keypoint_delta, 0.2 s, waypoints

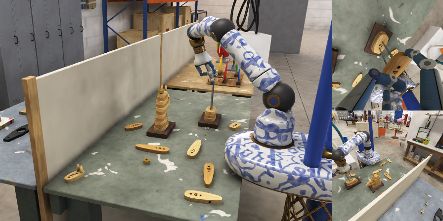R 230 404 1546, 34 93 -10, 89 -36 -27, 76, tips 0 28 102, 50 24 150, -49 24 150. Base. Camera 627, 1 35 94, 100 -3 0

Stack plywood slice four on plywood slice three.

R500504500513494496487505504t500500500i483496500m516497499 B500500500
